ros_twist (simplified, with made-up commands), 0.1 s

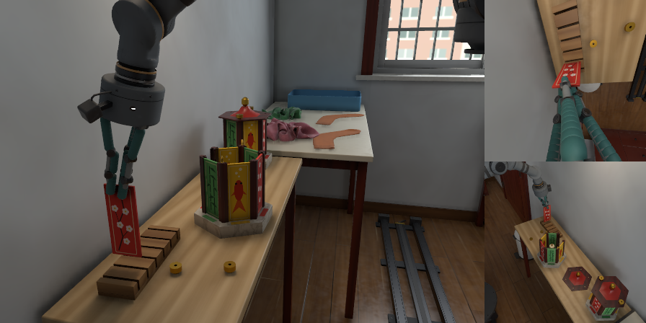R 786 63 958, 27 1 -96, -81 -54 -23, 11. Base. Camera 397 611 1214, 26 -91 -31, -96 -27 -1

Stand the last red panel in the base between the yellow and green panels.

twist: {linear: {x: -0.003, y: 0.002, z: 0.224}, angular: {x: 0.00, y: 0.00, z: 0.00}}
gripper: {position: 0.009}
cmd_vel: {linear: {x: 0.000, y: 0.000}, angular: {z: 0.00}}
